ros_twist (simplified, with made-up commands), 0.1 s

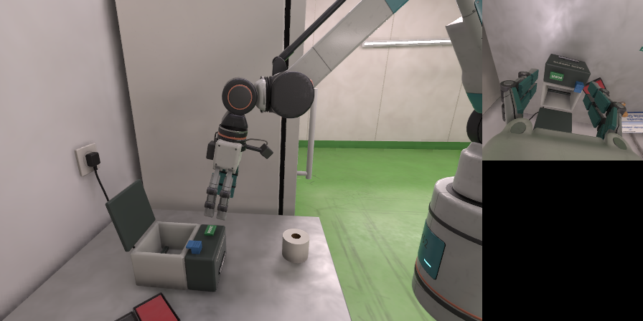R 674 208 194, 20 3 -98, -15 99 0, 98. Camera 471 718 479, 27 -91 -32, -96 -28 -2

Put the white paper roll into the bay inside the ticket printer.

twist: {linear: {x: -0.205, y: -0.122, z: -0.028}, angular: {x: -0.04, y: 0.20, z: 0.00}}
gripper: {position: 0.100}
